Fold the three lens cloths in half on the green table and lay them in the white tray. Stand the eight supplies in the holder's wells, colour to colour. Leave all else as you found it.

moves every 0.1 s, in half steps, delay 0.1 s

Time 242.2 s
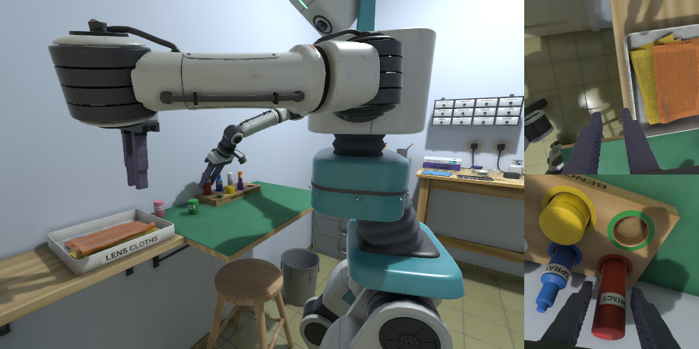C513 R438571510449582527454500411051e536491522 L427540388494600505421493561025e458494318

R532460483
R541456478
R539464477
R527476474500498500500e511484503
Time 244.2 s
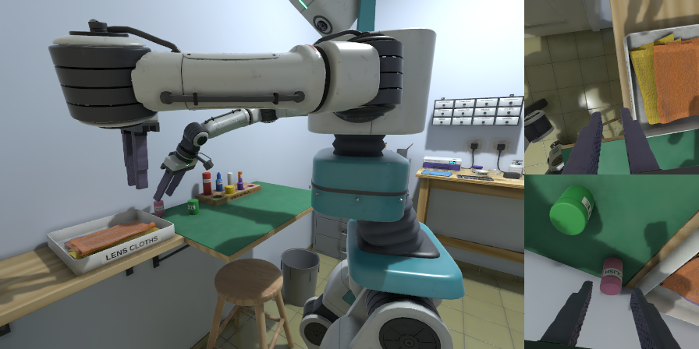C513 R409571462446582518469500405051e505495492 L427540388494600505421493561025e458494318

R475536508
R481528506
R489518504
R492510502
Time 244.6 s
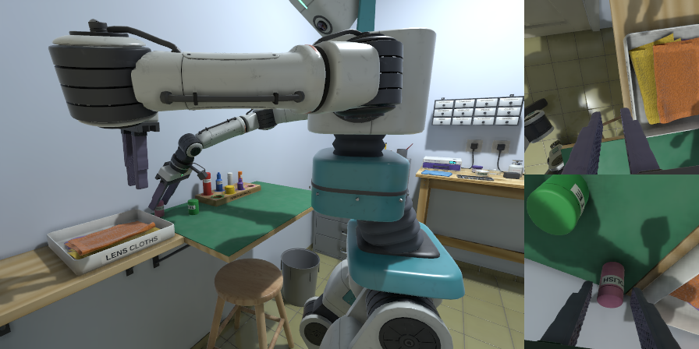C513 R404579464446582518469500405051e503501487 L427540388494600505421493561025e458494318

hold
hold
hold
R501500502500500500496
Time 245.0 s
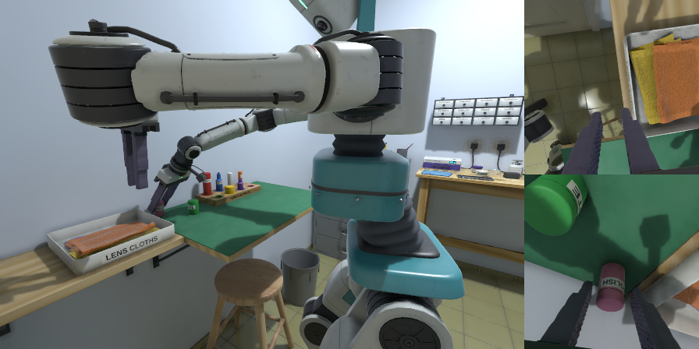C513 R403580464445582518469500405051e502502486 L427540388494600505421493561025e458494318

hold
R500500500
hold
hold
R500500500500500500496
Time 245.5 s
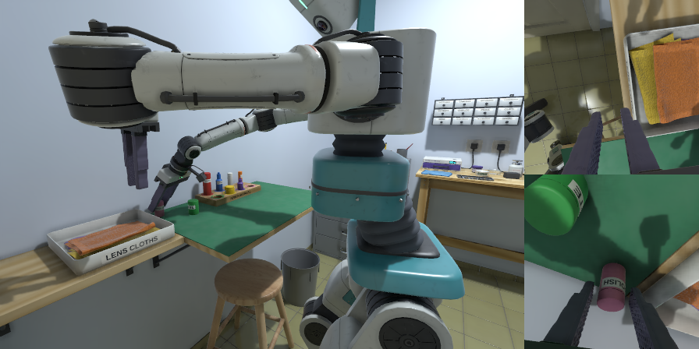C513 R403580464445582518469500405047e502502486 L427540388494600505421493561025e458494318

hold
R500500500500500500496
hold
R500500500500500500496
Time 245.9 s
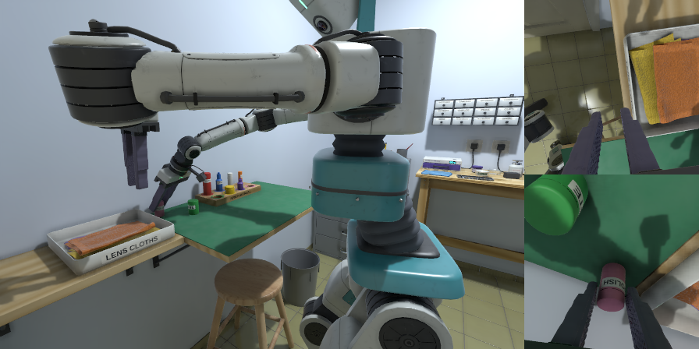C513 R403580464445582518469500405039e502502486 L427540388494600505421493561025e458494318

hold
R500500500500500500496
hold
R500500500500500500496
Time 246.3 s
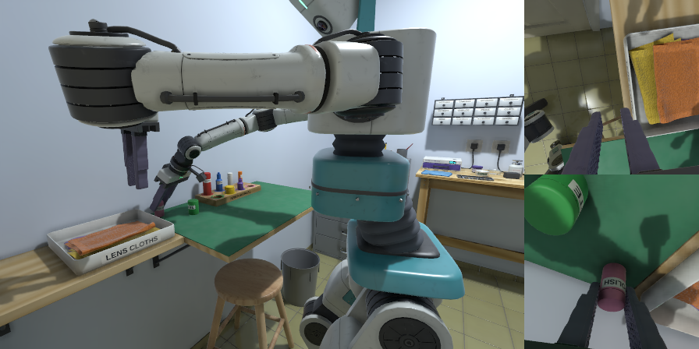C513 R403580464445582518469500405032e502502486 L427540388494600505421493561025e458494318

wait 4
R500492500
R500480500
R503468501e501472508
R507460502e505470515
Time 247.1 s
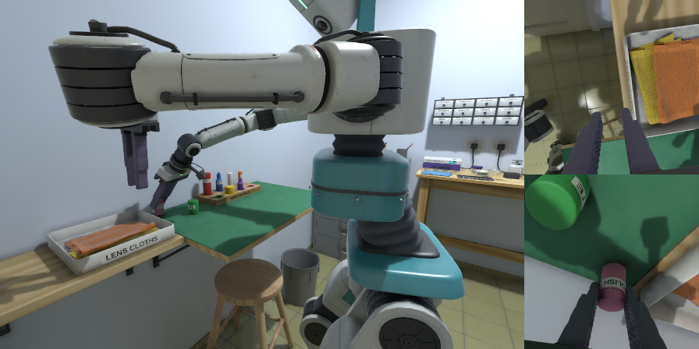C513 R403577464445582518469500405032e503501487 L427540388494600505421493561025e458494318

R516456505e510472524
R526456510499504498500e516472531
R542456520e524468543 Le500502500
R559458527500504500500e535468556
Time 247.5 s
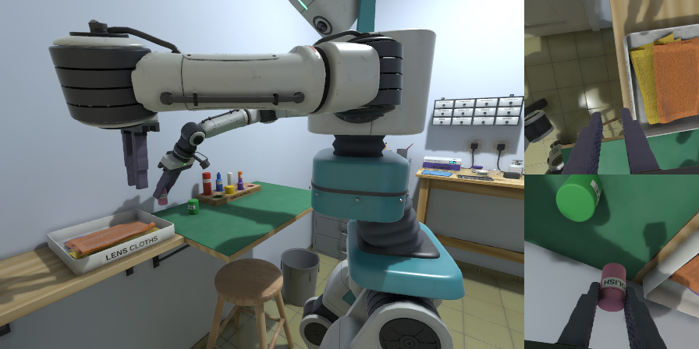C513 R408568466446582518468500405032e504494492 L427541388494600505421493561025e458494318

R569464537500506500500e545468563 Le499498498
R572470542499506498500
R572476548499506498500
R570478553500508500500
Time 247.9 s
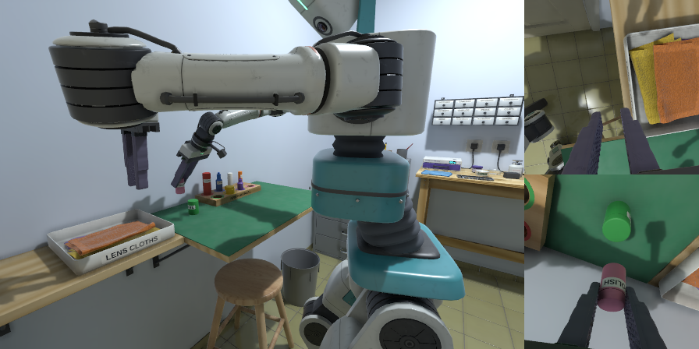C513 R424560475446582520464500407032e517487508 L427540388494600505421493561025e458494318

R571482557500510500500
R574484560499510498500e563482547
R574486567501510497500
R573488569501510497500
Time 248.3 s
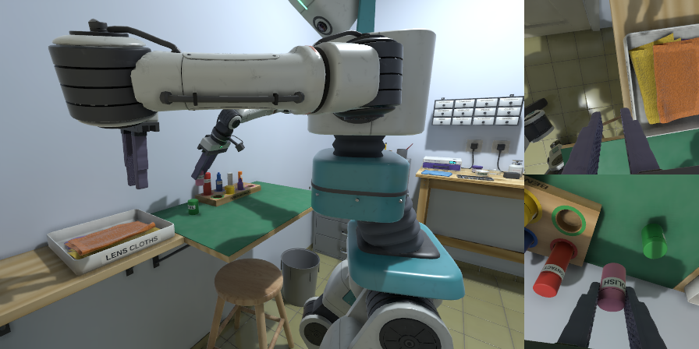C513 R440556489448582524457500409032e532484519 L427540388494600505421493561025e458494318

R571492572500510500500
R567492573500510500500
R564496576499510498500e581502529
R560498577499510498500e581500522
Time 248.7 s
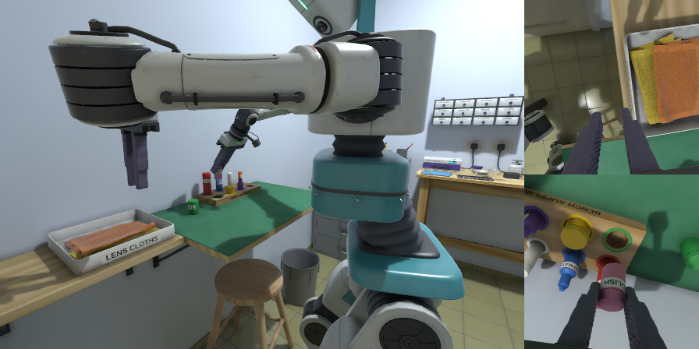C513 R455554505450582528451500413032e550485527 L427540388494600505421493561025e458493318

R561500579500510500500e586504519
R562500581502510499500
R561500579502510499500
R558500576500512500500
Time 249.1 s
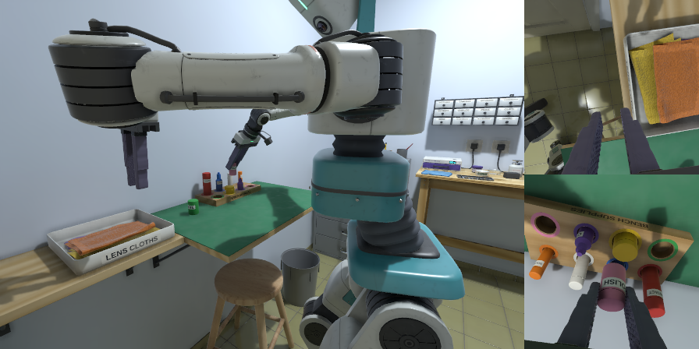C513 R468554522452582532445500417032e569487531 L427540388494600505421493561025e458494318

R552500570500512500500
R548502564500510500500
R540512559500510500500
R532524553502510499500
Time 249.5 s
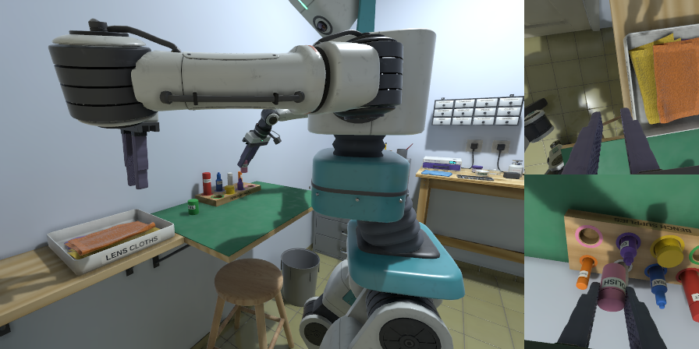C513 R478554535454582534439499421032e580489530 L427540388494600505421493561025e458494318

R525540545501508497500
R517550534500506500500
R511550522500504500500
R505544509
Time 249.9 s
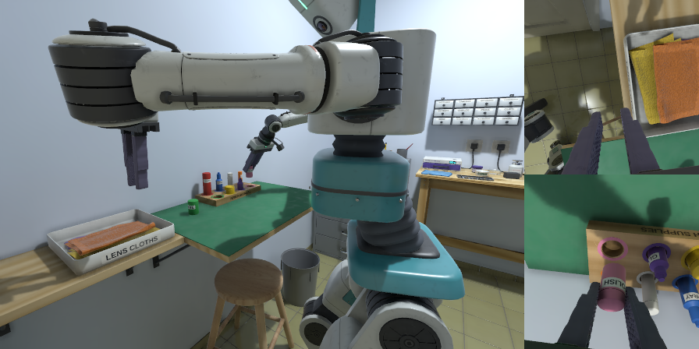C513 R483564544457582537435500424032e584491530 L427540388494600505421493561025e458494318

R501534502
R500528500
R500520500
R500514500
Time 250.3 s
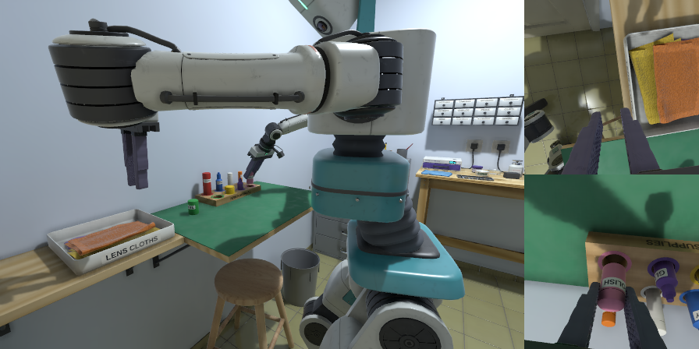C513 R483571545457582537435500424032e583492530 L427540388494600505421493561025e458494318

hold
R500502500
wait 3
R502502499
R502506499
